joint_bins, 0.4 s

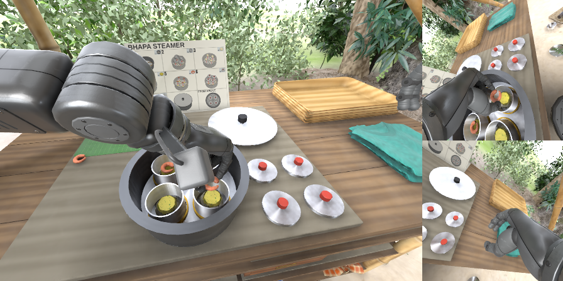R joints 130 65 -69 106 -90 104 -140, 455 -326 242, -1 0 -100, 100 0 -1, 33, tips 15 23 124, 23 71 125, 7 71 125, -10 40 66, -21 39 59. L joints 140 37 -98 126 98 -58 47, 392 20 119, 0 0 -100, -69 73 0, 18, tips 14 -23 124, 15 -67 126, 7 -43 71, -10 -40 63, -21 -39 57. Torso joints 153. Base. Camera 192 5 379, 77 6 -63, 6 -100 -1

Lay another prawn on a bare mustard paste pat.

128 128 128 128 128 128 128 88 128 128 128 128 128 128 128 128 128 128 128 128 128 128 128 118 128 121 137 107 134 140 8 128 128 128 128 128 128 128 128 128 128 128 128 128 128 128 128 128 128 128
